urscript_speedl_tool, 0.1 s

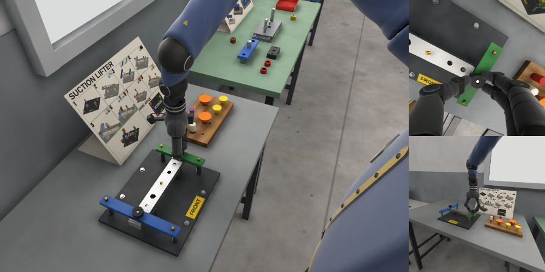R -81 752 692, 0 100 1, -1 -1 100, 21, tips 0 -23 176, 15 19 178, -15 21 178. Base. Camera 856, 0 71 71, 100 0 0

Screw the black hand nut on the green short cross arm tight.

speedl(in_tool([0.001, 0.013, 0.003, 0.01, -0.02, 1.14]), a=5)
rq_move(245)
set_thumb([0.000, 0.000, 0.000])
set_index([0.000, 0.000, 0.000])
set_middle([0.000, -0.011, 0.002])
set_base([0.000, 0.000, 0.00])
